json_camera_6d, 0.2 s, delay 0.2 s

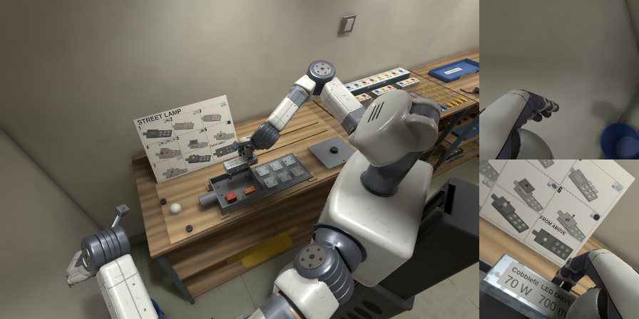R 24 -3 968, -3 71 70, -41 -65 64, 39, tips 15 19 124, 24 74 126, 6 74 125, -10 43 56, -22 42 51. L -369 301 634, 3 69 72, 100 2 -6, 96, tips 15 12 123, 21 -106 124, 4 -106 125, -13 -107 122, -28 -104 102. Base. Camera 854, -4 -69 -72
{"right": {"position": [0.024, -0.003, 0.968], "rotation": [-0.913, 0.264, -0.310, -0.406, -0.648, 0.645], "gripper": 0.039, "thumb": [0.015, 0.019, 0.124], "index": [0.024, 0.074, 0.126], "middle": [0.006, 0.074, 0.125], "ring": [-0.010, 0.043, 0.056], "little": [-0.022, 0.042, 0.051]}, "left": {"position": [-0.369, 0.301, 0.634], "rotation": [0.054, -0.725, 0.687, 0.998, 0.017, -0.061], "gripper": 0.096, "thumb": [0.015, 0.012, 0.123], "index": [0.021, -0.106, 0.124], "middle": [0.004, -0.106, 0.125], "ring": [-0.013, -0.107, 0.122], "little": [-0.028, -0.104, 0.102]}, "base": [0.000, 0.000, 0.000]}

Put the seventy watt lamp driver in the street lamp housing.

{"right": {"position": [-0.002, 0.064, 0.997], "rotation": [-0.909, 0.256, -0.329, -0.414, -0.643, 0.645], "gripper": 0.025, "thumb": [0.018, 0.049, 0.116], "index": [0.022, 0.059, 0.122], "middle": [0.006, 0.060, 0.121], "ring": [-0.010, 0.043, 0.055], "little": [-0.021, 0.042, 0.051]}, "left": {"position": [-0.369, 0.301, 0.634], "rotation": [0.054, -0.726, 0.686, 0.998, 0.017, -0.061], "gripper": 0.096, "thumb": [0.015, 0.012, 0.123], "index": [0.021, -0.106, 0.124], "middle": [0.004, -0.106, 0.125], "ring": [-0.013, -0.107, 0.122], "little": [-0.028, -0.104, 0.102]}, "base": [0.000, 0.000, 0.000]}
